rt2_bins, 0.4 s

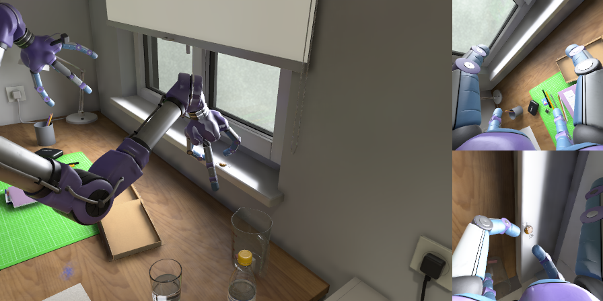R 770 -329 42, 43 -14 -89, 37 -87 32, 41, tips 0 -34 166, 143 0 160, 0 27 163, -147 0 157. L 659 208 237, 68 -7 -73, -24 -96 -14, 195, tips 0 110 179, 110 0 179, 0 -110 179, -110 0 179. Camera -98 -832 523, 80 44 -42, 50 -87 4

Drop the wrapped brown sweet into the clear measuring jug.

0 129 132 125 123 144 158 210 128 131 128 128 128 129 128 128 128 128 128 128 128 128 128 128 128 128 0 128 128 128 128 128 128 128 128 128 128 128 128
